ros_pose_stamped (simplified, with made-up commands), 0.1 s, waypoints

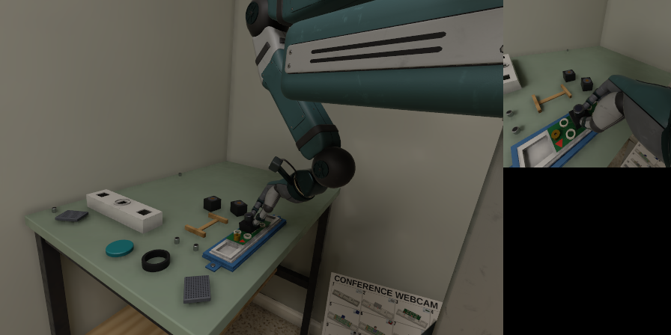R 344 56 860, 30 48 -82, 84 -54 -1, 5, tips 6 32 123, 16 61 125, 6 44 66. Base. Camera -107 387 1133, 79 -55 -26, -55 -83 8
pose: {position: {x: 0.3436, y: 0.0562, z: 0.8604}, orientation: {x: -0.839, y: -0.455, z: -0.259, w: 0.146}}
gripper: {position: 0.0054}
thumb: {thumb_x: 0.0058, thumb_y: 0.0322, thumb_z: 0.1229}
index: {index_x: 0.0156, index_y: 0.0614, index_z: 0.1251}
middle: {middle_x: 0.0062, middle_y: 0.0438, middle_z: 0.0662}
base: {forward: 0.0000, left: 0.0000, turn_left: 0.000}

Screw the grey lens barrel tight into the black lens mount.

pose: {position: {x: 0.3453, y: 0.0562, z: 0.8610}, orientation: {x: -0.838, y: -0.456, z: -0.263, w: 0.144}}
gripper: {position: 0.0010}
thumb: {thumb_x: 0.0152, thumb_y: 0.0346, thumb_z: 0.1230}
index: {index_x: 0.0157, index_y: 0.0600, index_z: 0.1243}
middle: {middle_x: 0.0061, middle_y: 0.0439, middle_z: 0.0663}
base: {forward: 0.0001, left: 0.0000, turn_left: 0.001}
